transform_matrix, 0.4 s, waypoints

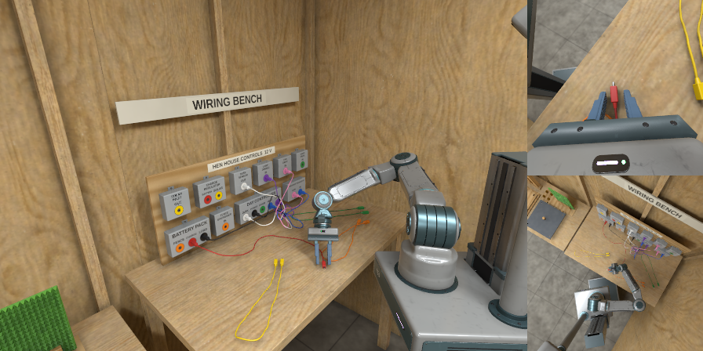R 335 -172 16, 3 57 -82, 100 -4 0, 31. Base. Camera 445 765 658, 9 -95 -31, -100 -8 -5
matrix: 0.037 0.999 0.026 0.335 0.821 -0.045 0.569 -0.172 0.570 0.000 -0.822 0.016; gripper: 0.031
base: 0.000 0.000 0.000

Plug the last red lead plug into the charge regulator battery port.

matrix: 0.037 0.999 0.025 0.334 0.822 -0.045 0.567 -0.172 0.568 0.000 -0.823 0.015
